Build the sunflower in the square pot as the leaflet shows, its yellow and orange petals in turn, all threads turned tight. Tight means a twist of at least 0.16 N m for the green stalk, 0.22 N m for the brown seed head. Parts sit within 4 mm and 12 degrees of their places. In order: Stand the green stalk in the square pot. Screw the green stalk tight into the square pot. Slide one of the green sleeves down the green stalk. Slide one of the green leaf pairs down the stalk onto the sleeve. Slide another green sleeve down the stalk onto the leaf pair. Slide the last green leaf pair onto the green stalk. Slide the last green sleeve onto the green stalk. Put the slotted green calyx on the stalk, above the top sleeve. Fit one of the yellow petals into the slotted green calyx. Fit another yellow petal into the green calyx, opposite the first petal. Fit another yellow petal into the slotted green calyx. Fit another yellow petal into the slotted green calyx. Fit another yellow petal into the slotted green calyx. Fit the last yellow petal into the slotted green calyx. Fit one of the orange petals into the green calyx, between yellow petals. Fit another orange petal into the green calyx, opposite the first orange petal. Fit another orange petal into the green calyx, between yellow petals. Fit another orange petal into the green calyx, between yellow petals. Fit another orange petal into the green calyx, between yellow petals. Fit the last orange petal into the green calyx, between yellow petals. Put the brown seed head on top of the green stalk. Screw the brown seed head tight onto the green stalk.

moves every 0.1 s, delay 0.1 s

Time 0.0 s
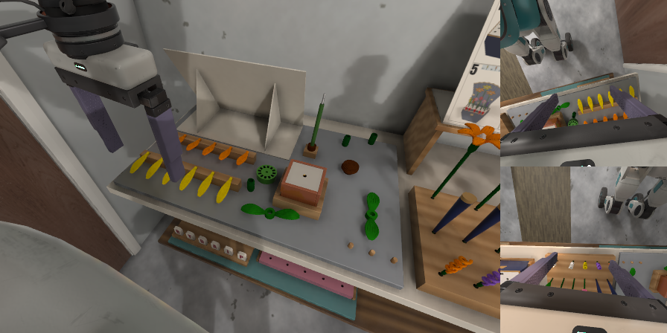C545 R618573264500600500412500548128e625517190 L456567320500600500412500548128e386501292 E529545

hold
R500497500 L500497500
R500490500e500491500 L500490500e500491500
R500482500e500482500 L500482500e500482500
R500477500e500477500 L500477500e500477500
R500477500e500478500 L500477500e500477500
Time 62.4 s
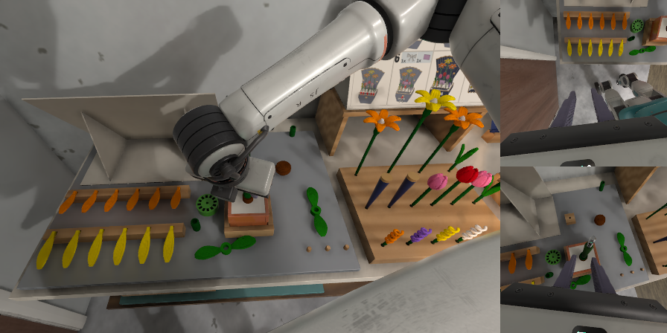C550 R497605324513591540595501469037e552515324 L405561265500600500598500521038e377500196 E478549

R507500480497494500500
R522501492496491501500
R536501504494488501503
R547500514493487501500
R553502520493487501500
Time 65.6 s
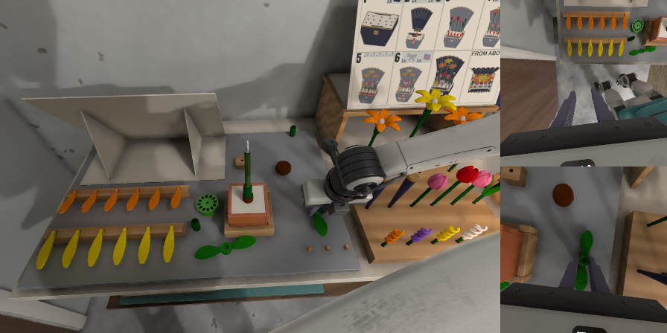C550 R543638330499597526600500505025e610539306 L405561265500600500598500521038e377500196 E478549

R494471500500493500500
R485458500500482500500
R477449500500471500500
R472445499499465500500e502481497
R471444498499464500500e497479501
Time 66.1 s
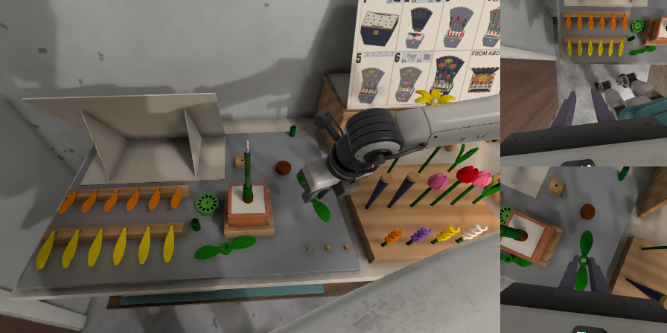C550 R535618330490597524593500537025e613534303 L405561265500600500598500521038e377500196 E478549

R472442499500468500500e493480504
R476441499500473500500e493479504
R479441499500478500500e490478505
R479441500500481500500e486477507
R475444499499479500500e481476510
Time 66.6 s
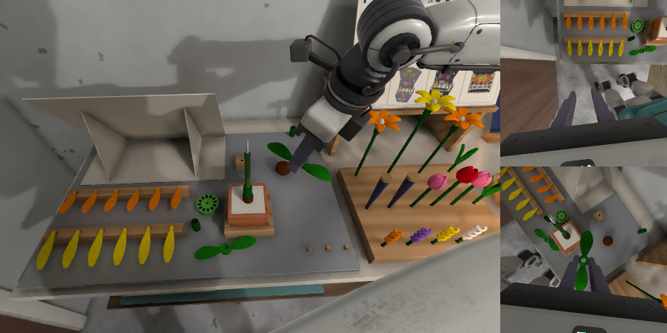C550 R522586329480596516562500579025e610523305 L405561265500600500598500521038e377500196 E478549

R469448499499475500500
R463460498500469500500
R460473497500466500500
R465490497500470500500
R473503498500478501500
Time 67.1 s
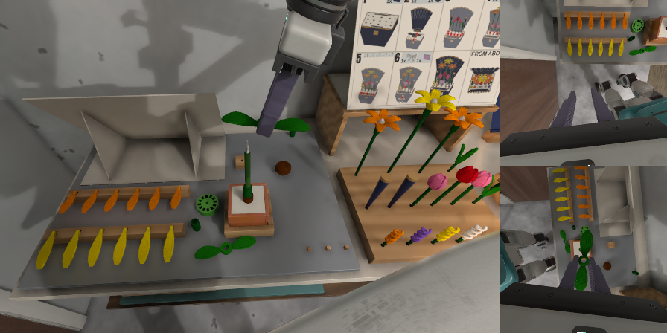C550 R503564328475597503513500599025e595511312 L405561265500600500598500521038e377500196 E478549

R485511499501488501500
R495514500
R500510500500499500500
hold
hold
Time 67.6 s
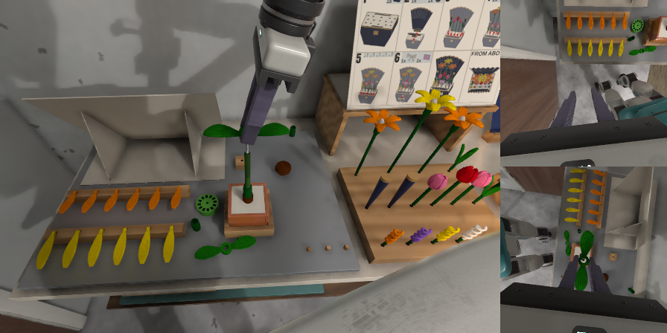C550 R498569328474597499496500600025e589513317 L405561265500600500598500521038e377500196 E478549

hold
R500500500
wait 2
R500508500
R500516500
R501522500e504505500
R500524500
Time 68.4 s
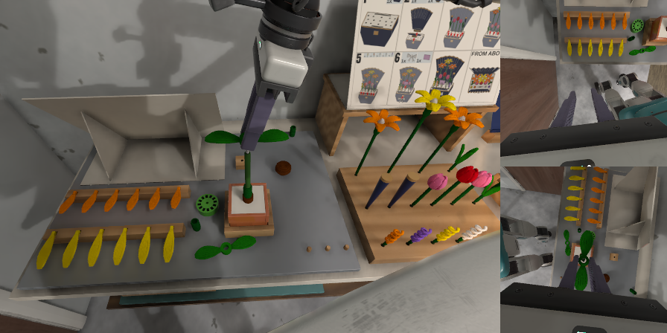C550 R498573328474597499497500600025e589514317 L405561265500600500598500521038e377500196 E478549

R500523500
R500524500
R500531500
R500539500
R500541500
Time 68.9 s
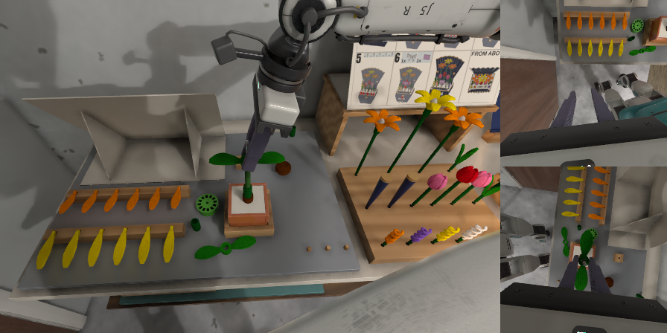C550 R498586328475597499496500600025e590519318 L405561265500600500598500521038e377500196 E478549

R500538500
R500529500
R500519500e501505501
R500509500
hold
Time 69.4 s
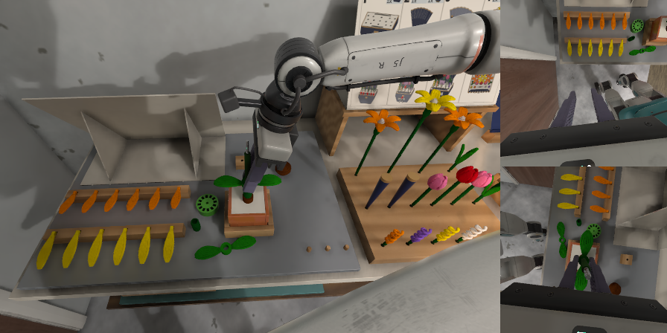C550 R498604328474597499497500600025e589526320 L405561265500600500598500521038e377500196 E478549

hold
hold
R500500500500500500515
hold
hold
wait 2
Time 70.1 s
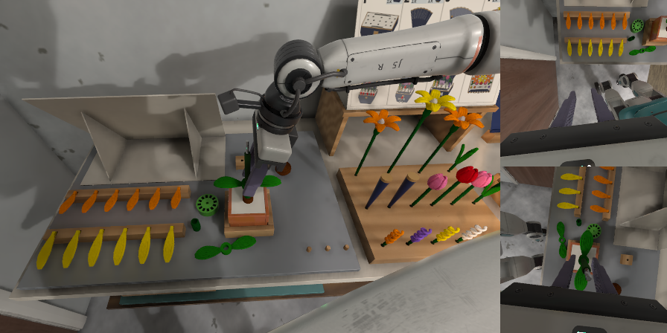C550 R498605328474597499497500600040e589526320 L405561265500600500598500521038e377500196 E478549

hold
R500493500
R498481500
R488474500
R472477499
R459488497500497499500
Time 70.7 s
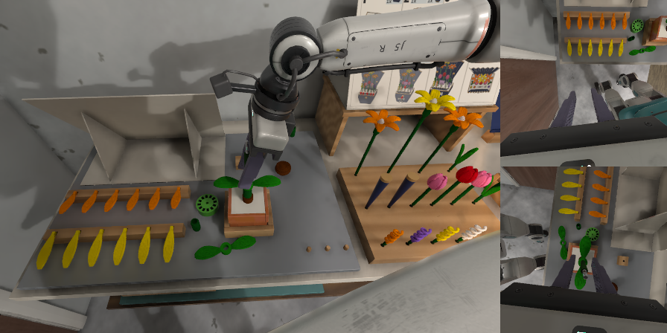C550 R494597328474597499497500600040e587524320 L405561265500600500598500521038e377500196 E478549

R450501494500493496500e441493514
R450518490501487492496e430497511
R456535485503481489500e426508506
R467547484504478487500
R479553485504479488500
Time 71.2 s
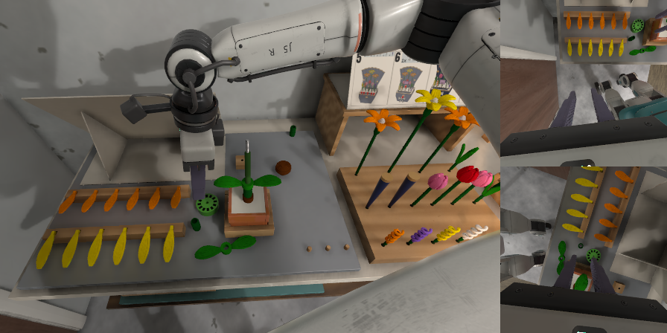C550 R470605322489599497474500596036e555522326 L405561265500600500598500521038e377500196 E478549

R489549489504484492500
R496537495503492496500
R499522499
R500509500
hold
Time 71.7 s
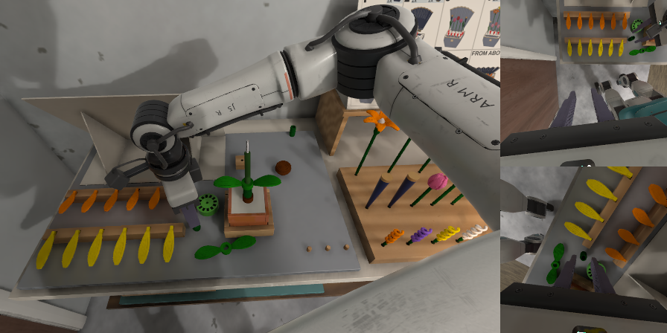C550 R465624318501600500456500590036e536532324 L405561265500600500598500521038e377500196 E478549

hold
hold
R501510501
R501519500
R501521500
R500518500
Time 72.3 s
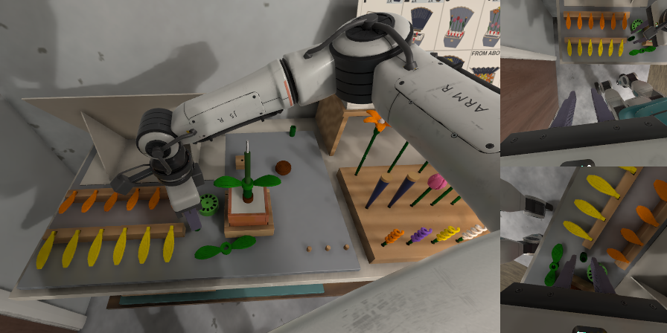C550 R465629318500600500456500590036e536535324 L405561265500600500598500521038e377500196 E478549

R500515500
R501512500500499500464
R500506500
hold
hold
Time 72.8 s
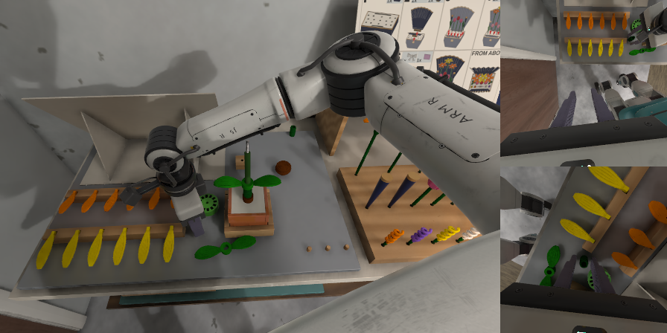C550 R466636318500600500455500589035e534539323 L405561265500600500598500521038e377500196 E478549

hold
hold
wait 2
R502488500500501500500
R503474501500502500500
R508460502500504500500
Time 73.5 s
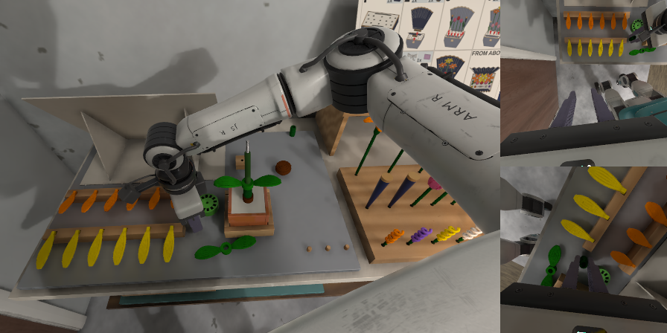C550 R466632318500600500456500590019e535538324 L405561265500600500598500521038e377500196 E478549

R513451503499506500500e518468503
R516445504499508500500
R517444504499509499500
R518445505500510499500
R519445505500512499500
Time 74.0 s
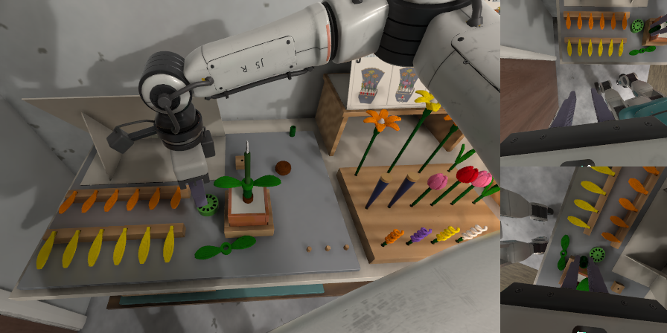C550 R473605320499600500469500595019e546522325 L405561265500600500598500521038e377500196 E478549

R520444504500517499500
R520445504499521499500
R523448507499520499500
R528451509500516499500e526476490
R530457510500509500500e527481490
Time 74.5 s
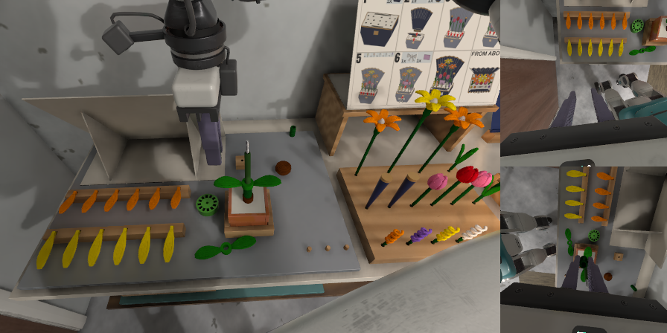C550 R485575324500600500501500600019e559508322 L405561265500600500598500521038e377500196 E478549

R528466509
R523482508500501499500
R516496506
R508507503
R503512501
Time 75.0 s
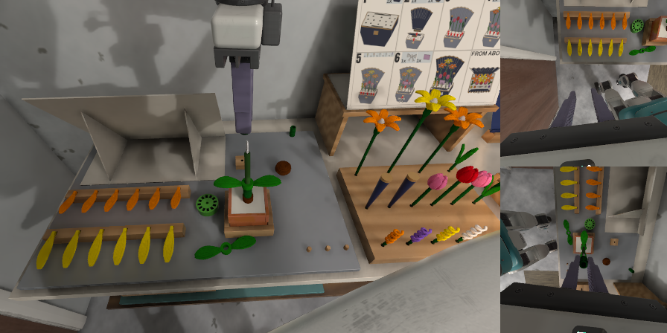C550 R497563327500600500507500600019e571503318 L405561265500600500598500521038e377500196 E478549

R500509500
hold
hold
R500500500
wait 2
R500507500
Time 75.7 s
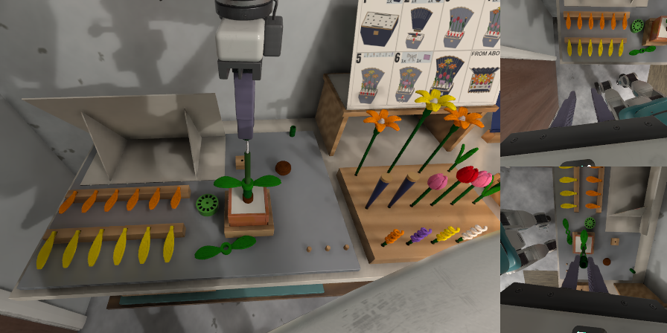C550 R498566328500600500507500600019e572504319 L405561265500600500598500521038e377500196 E478549

R500515500
R500520500
R500522500
R500522500
R500521500
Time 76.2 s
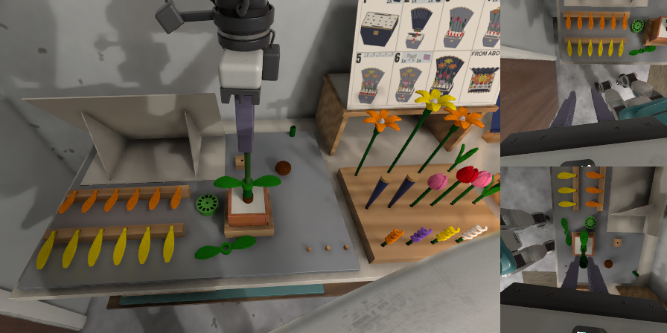C550 R498574328500600500507500600019e572508320 L405561265500600500598500521038e377500196 E478549

R500527500e500509503
R500534500e499511504
R500537500e499514505
R500535500e498515505
R500527500e500511503
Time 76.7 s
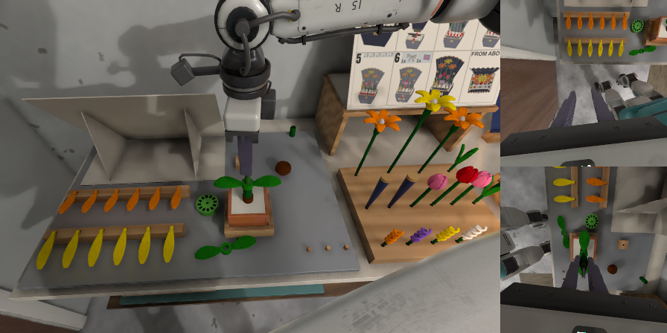C550 R498593328501600500507500600019e572514322 L405561265500600500598500521038e377500196 E478549

R500517500
R500507500
R500502500
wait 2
R500500500499500500517
hold
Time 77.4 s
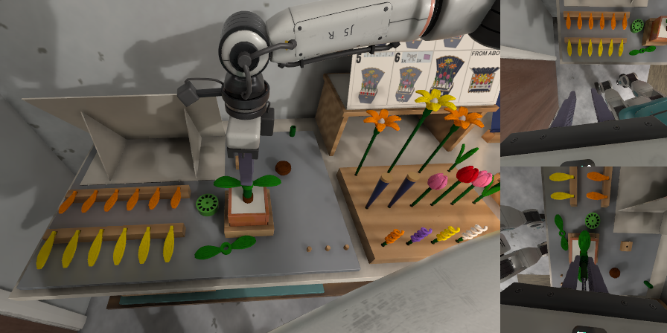C550 R498599328500600500507500600019e571517323 L405561265500600500598500521038e377500196 E478549

hold
hold
hold
hold
R499493500
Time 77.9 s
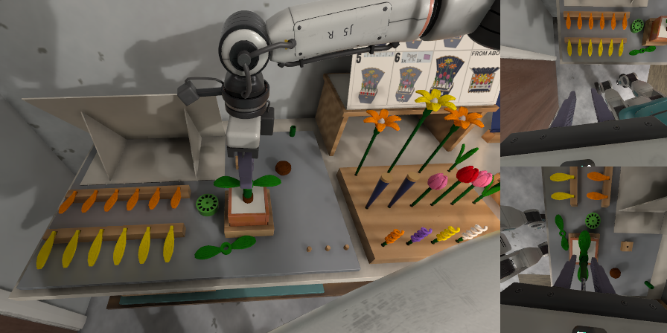C550 R498599328500600499507501600036e571517323 L405561265500600500598500521038e377500196 E478549

R499482501
R494477501500499500500
R485482501500498500500
R480493495500496500500
R480505485500492500500
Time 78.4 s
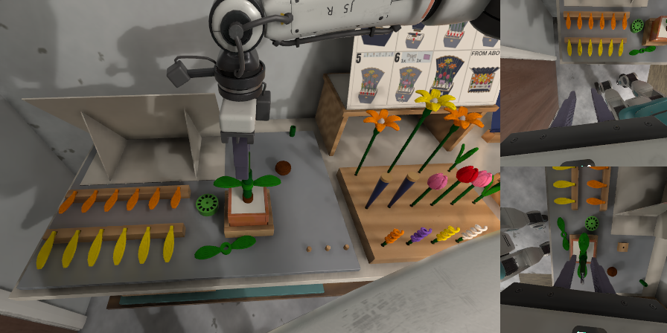C550 R494591328500600500505500600036e569514323 L405561265500600500598500521038e377500196 E478549

R483516473500487500503
R487525462500482500500
R491536458500477500504
R492545464500472501500e479518504
R493550473500472501500
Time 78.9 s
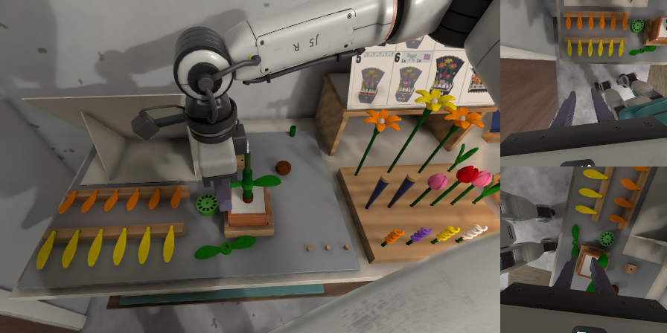C550 R486601312501600500477500597036e558518325 L405561265500600500598500521038e377500196 E478549

R495551483500477501500
R497544490499484500500
R498532496500492500500
R499518499
R500507500500500501500
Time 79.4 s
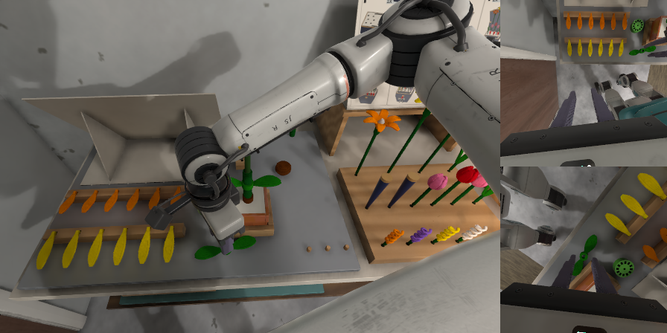C550 R484626304501600500443500582040e549530326 L405561265500600500598500521038e377500196 E478549

hold
hold
hold
R500509501
R501519502
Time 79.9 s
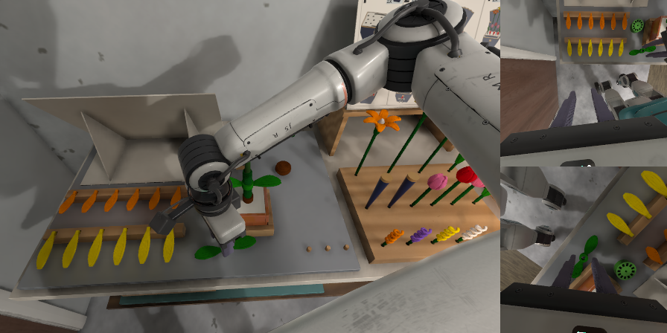C550 R484627304500600500443500582040e550532326 L405561265500600500598500521038e377500196 E478549

R501521501
R500518500
R500515500
R500511500500500500460
R500506500
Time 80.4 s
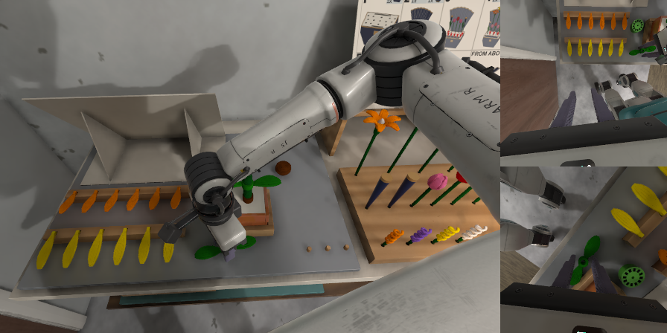C550 R484637304500600500443500582040e548538326 L405561265500600500598500521038e377500196 E478549

hold
hold
hold
hold
hold
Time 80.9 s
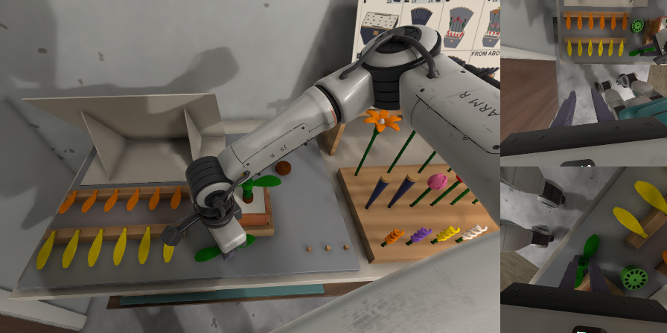C550 R484639304500600500443500582024e548539326 L405561265500600500598500521038e377500196 E478549

hold
R501487500
R503473499e505481500
R508459496e511472500
R514451493e518468499
R519446493499498500500
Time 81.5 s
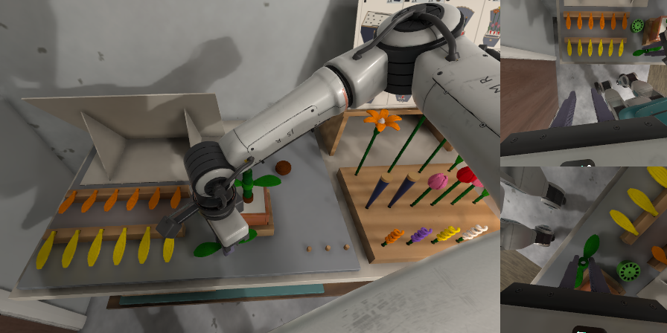C550 R486628303500600500443500582024e551531327 L405561265500600500598500521038e377500196 E478549

R523445494499494499500
R526446497500486499500
R527447501500477499500
R528448505499469499500
R529450510499463498500
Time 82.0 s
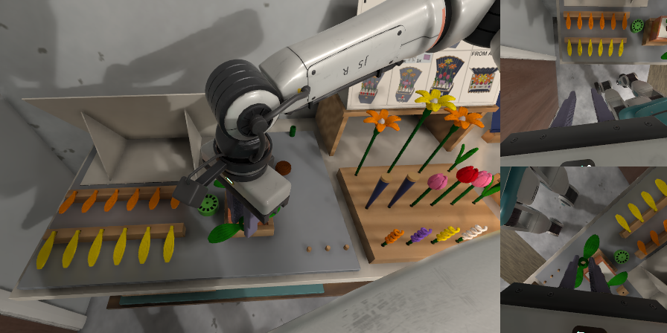C550 R497601301499600501432499573024e569516323 L405561265500600500598500521038e377500196 E478549

R525453515500460498500e530489488
R517457519500461499500e521491490
R505462524500466499500
R495467529500471499500
R484473533500475499500
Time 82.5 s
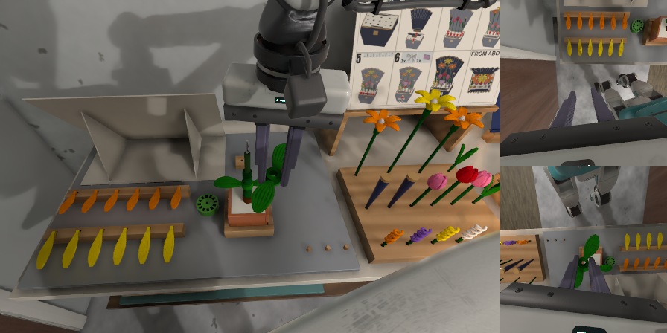C550 R508574310499600500400499508024e583510318 L405561265500600500598500521038e377500196 E478549

R478479535500479499500
R479491529501485500500
R485502521501490501500
R492510512501494501500e494502502
R497513504
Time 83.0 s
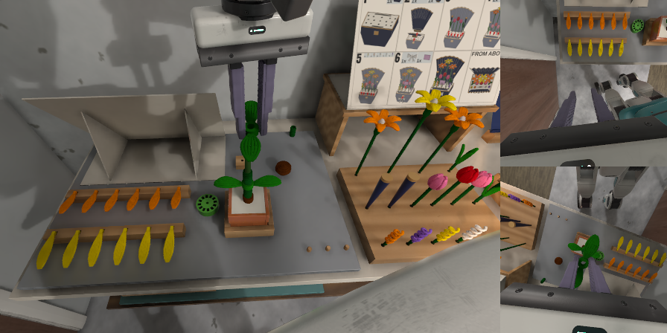C550 R499565326501600499404500473024e573510321 L405561265500600500598500521038e377500196 E478549

R499509501
hold
hold
hold
hold
R500507500
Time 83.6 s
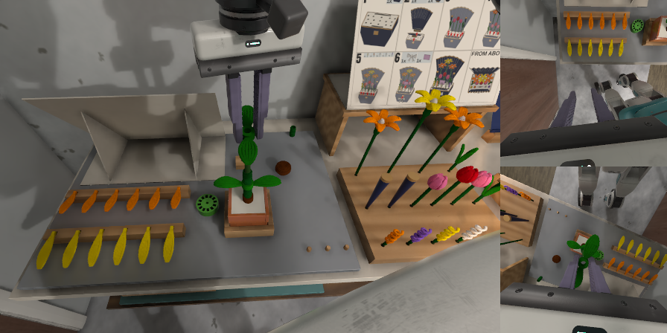C550 R498569327500600500404500471024e573511321 L405561265500600500598500521038e377500196 E478549

R500514500500499500500
R500520499
R500523500
R500522500
R500520500
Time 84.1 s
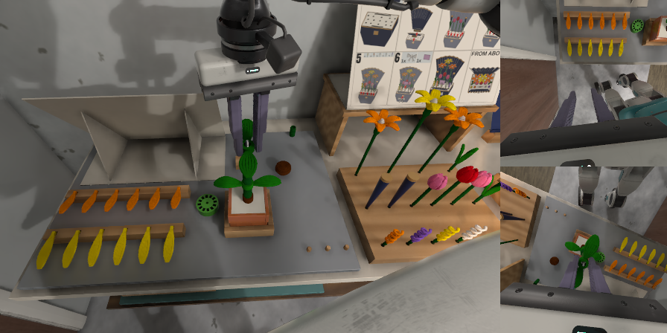C550 R498577327500600500404500470024e573515322 L405561265500600500598500521038e377500196 E478549

R500524500
R500528500
R500524500
R500516500
R500507500
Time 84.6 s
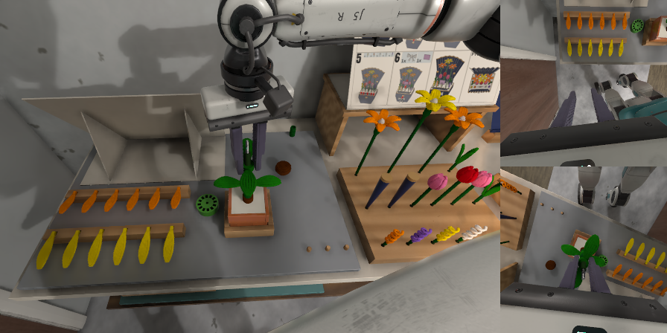C550 R498591327500600500404500470024e573521324 L405561265500600500598500521038e377500196 E478549

R500502500
hold
hold
R500500500500500500516
hold
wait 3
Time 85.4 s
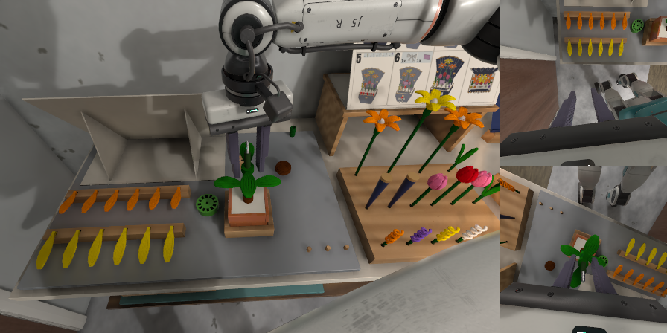C550 R498592327500600500404500470038e573522324 L405561265500600500598500521038e377500196 E478549

hold
R500494501
R500483502e499489498
R497478510500502499500
R493481524499506499500
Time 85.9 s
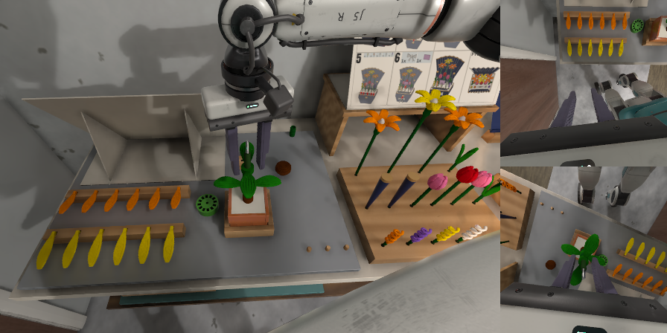C550 R498590327500600500404500471040e573520324 L405561265500600500598500521038e377500196 E478549

R491489537499511500500
R494498546499517500500
R501507550498525500500
R510514554497535500500
R516519555497542501497
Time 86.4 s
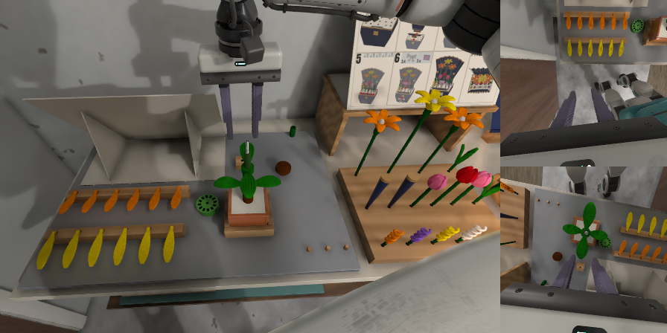C550 R495584344500600497400500491040e566520325 L405561265500600500598500521038e377500196 E478549

R520521554498545501500
R522521551498546501500
R523521549498547502500
R523522546499547503500
R524522543499547503500
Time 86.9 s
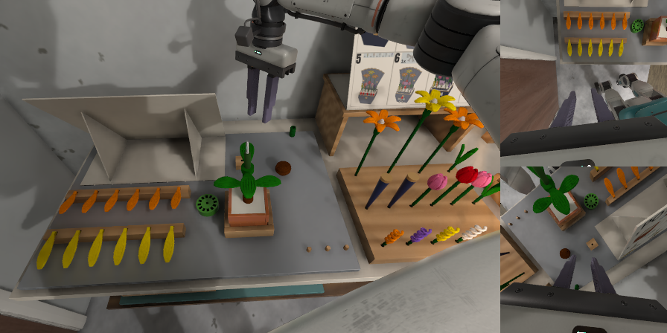C550 R506595375493599492431501572037e562528326 L405561265500600500598500521038e377500196 E478549

R524521540500547503500
R524520537501547504500
R524520532501547504500
R525519527502547504500e516506499 Le500500499
R526519523502546503500e524503498
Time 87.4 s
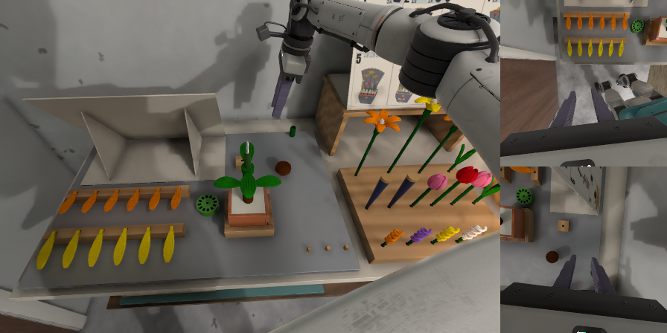C550 R518605394483599500503501600037e562535327 L405561265500600500598500521038e377500196 E478549

R527519518503546503500e528504496
R526522515503544503500e525504496
R524525513503541503500
R519525510503531502500
R510523505502517501500
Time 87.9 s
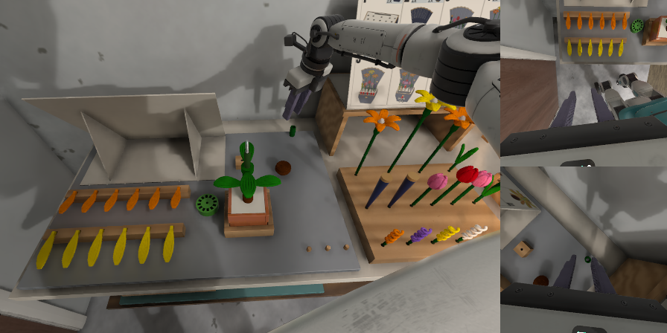C550 R533617406486597520582500558037e573537325 L405561265500600500598500521038e377500196 E478549

R504517502501506500500
R501508501500502500500
hold
hold
R500500499
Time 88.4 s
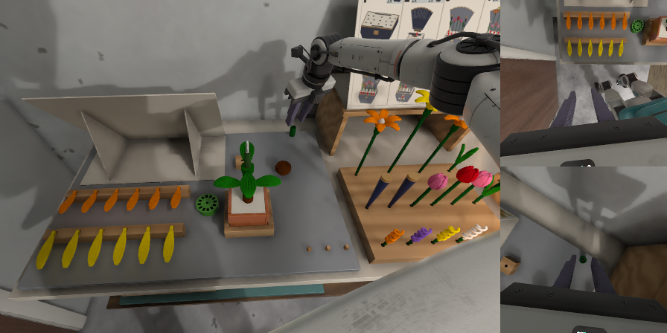C550 R536625407488597523590500544037e574540325 L405561265500600500598500521038e377500196 E478549

hold
R500500500
R500505500
R500514499
R500520499
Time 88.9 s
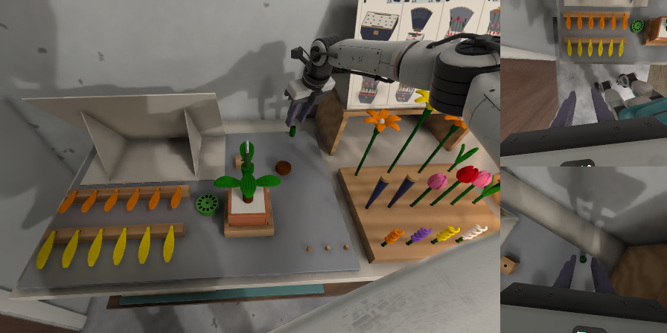C550 R536625407488597523590500544037e574541325 L405561265500600500598500521038e377500196 E478549

R500520499
R500517500
R499513500
R499509500500500500463
hold
